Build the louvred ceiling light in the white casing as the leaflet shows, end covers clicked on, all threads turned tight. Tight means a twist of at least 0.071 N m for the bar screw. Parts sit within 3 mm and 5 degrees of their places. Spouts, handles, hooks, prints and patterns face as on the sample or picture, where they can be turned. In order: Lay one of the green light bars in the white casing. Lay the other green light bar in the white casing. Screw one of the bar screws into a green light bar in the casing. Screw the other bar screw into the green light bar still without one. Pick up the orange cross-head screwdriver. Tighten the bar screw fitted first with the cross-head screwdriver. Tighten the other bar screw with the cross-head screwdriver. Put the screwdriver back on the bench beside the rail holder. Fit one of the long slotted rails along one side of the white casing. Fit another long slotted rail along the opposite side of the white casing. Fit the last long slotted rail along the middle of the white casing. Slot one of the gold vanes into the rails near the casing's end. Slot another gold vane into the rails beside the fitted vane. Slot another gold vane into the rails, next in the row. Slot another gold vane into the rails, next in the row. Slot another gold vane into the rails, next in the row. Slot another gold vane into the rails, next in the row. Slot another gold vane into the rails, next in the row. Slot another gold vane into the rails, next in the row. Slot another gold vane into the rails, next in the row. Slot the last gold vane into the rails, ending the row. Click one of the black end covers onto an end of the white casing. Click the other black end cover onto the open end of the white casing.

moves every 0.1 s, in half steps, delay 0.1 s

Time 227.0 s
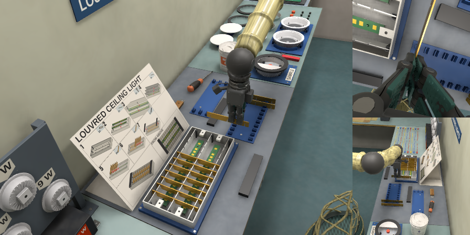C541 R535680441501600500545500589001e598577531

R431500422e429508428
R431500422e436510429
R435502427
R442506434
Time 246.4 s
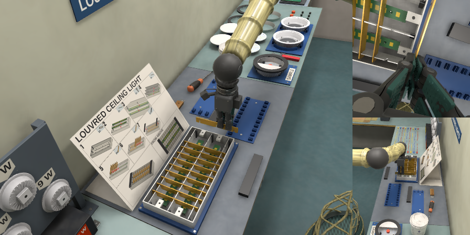C541 R523680433501600500545500590001e592577524

R462514455
R483522482
R495516497
hold
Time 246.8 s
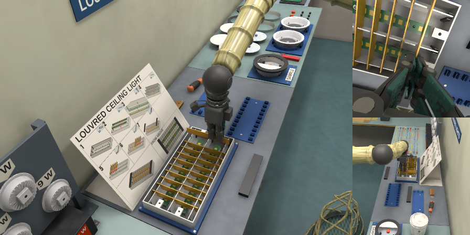C541 R519684428500600500545500589001e586580518

hold
hold
hold
R502500501
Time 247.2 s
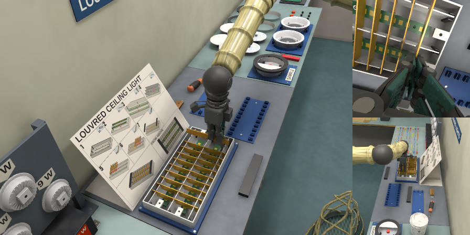C541 R519684428500600500545500589001e586580518

R503500502
hold
hold
hold
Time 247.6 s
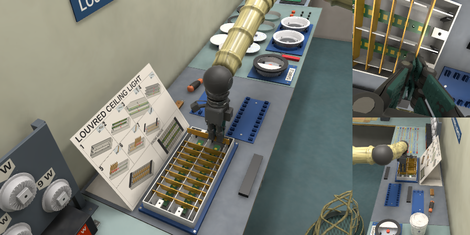C541 R519684429500600500545500589001e587580519

R500512500
R502524501
R500530500
R500528500
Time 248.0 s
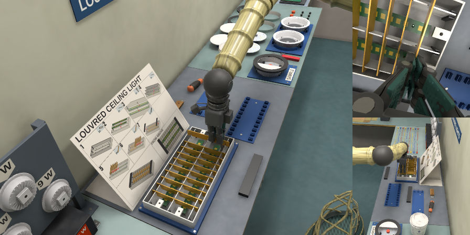C541 R519689429500600500545500589001e586582518

R501528498
R501530498
R500530500
R500526500
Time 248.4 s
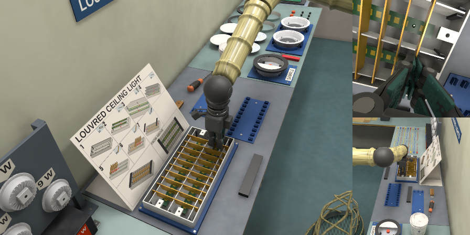C541 R519694429500600500545500589001e585585518

R502518501
hold
R501518498
hold
R501516498
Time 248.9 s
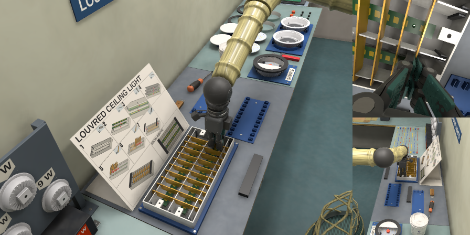C541 R519694429500600500545500589001e584585517

R501510498
R501506498500500500510
R501504498
R501502498
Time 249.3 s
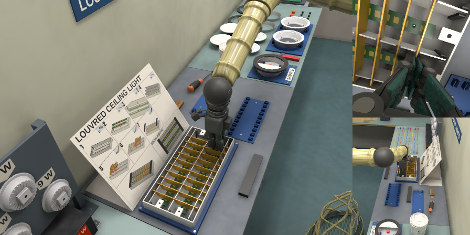C541 R520694428500600500545500590016e584585517

R502486501
R501466506500502500500
R503450514500510500492
R504444524500520500500
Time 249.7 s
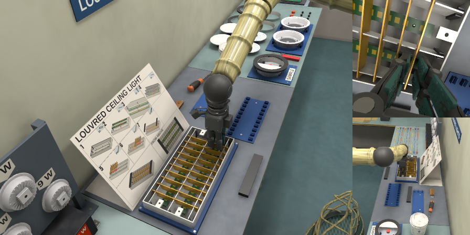C541 R520688429500600500547500588012e586582519

R505462534500530500500
R506486536500536500513e523492524
R505498538501538498500e522500525
R503498540501538498511
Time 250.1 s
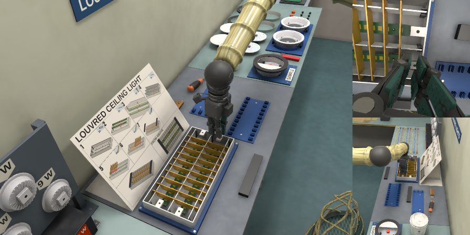C541 R521683438500600500571500571021e592578524

R505498538500538500500
R506500539500538500505
R505500541500538500500
R505498541500540500504
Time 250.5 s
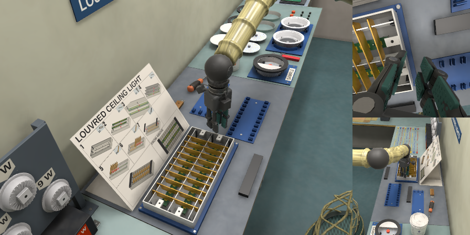C541 R522683447500600500588500547031e597577529

R506498539500540500500
R506498539500538500504
R506500539500538500500
R505500538500538500505
